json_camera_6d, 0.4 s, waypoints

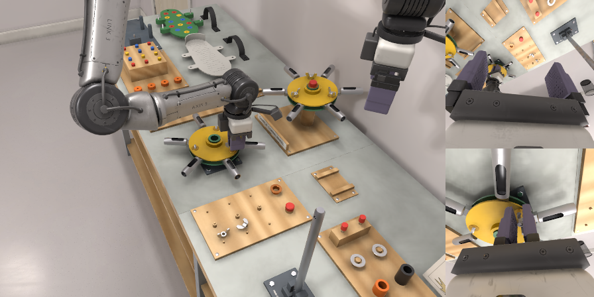R 36 -16 1019, -1 74 67, 24 65 -72, 13. L 280 -106 675, -1 73 68, -37 63 -68, 94. Base. Camera 756, 0 -73 -68
{"right": {"position": [0.036, -0.016, 1.019], "rotation": [0.970, -0.152, 0.187, 0.241, 0.652, -0.719], "gripper": 0.013}, "left": {"position": [0.280, -0.106, 0.675], "rotation": [0.929, 0.255, -0.269, -0.371, 0.629, -0.683], "gripper": 0.094}, "base": [0.000, 0.000, 0.000]}

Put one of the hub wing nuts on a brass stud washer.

{"right": {"position": [0.036, -0.014, 1.021], "rotation": [0.970, -0.151, 0.188, 0.241, 0.649, -0.722], "gripper": 0.000}, "left": {"position": [0.280, -0.106, 0.675], "rotation": [0.929, 0.255, -0.269, -0.371, 0.629, -0.683], "gripper": 0.094}, "base": [0.000, 0.000, 0.000]}
